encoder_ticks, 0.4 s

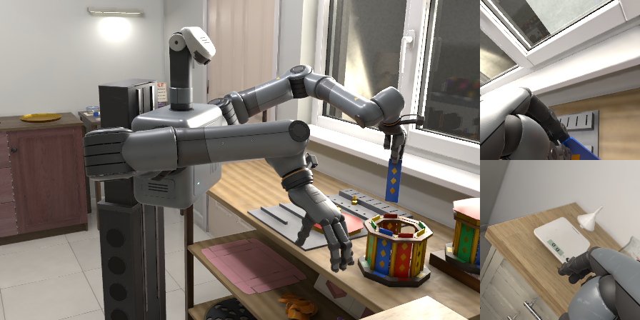R joints 47 102 -36 119 -107 77 -111, 500 -328 226, 0 0 -100, 85 -53 0, 96, tips 17 -13 122, 29 106 123, 6 107 125, -18 107 121. L joints 105 60 -97 94 81 -105 129, 636 263 276, 2 6 -100, -18 -98 -6, 0, tips 16 -39 123, 24 -54 125, 6 -54 124, -13 -42 57. Torso joints 609. Base. Camera 601 -1248 665, -28 92 -27, 96 29 2
2584,3213,1641,3402,830,2928,789,96,17,-13,122,29,106,123,6,107,125,-18,107,121,3248,2726,941,3114,2972,851,3512,0,16,-39,123,24,-54,125,6,-54,124,-13,-42,57,609,0,0,2048

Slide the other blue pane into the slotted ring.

2584,3214,1641,3402,830,2927,789,96,17,-13,122,29,106,124,6,107,125,-18,107,121,3267,2579,970,3001,2946,882,3408,0,21,-68,110,23,-38,118,6,-40,117,-13,-41,57,610,0,0,2048
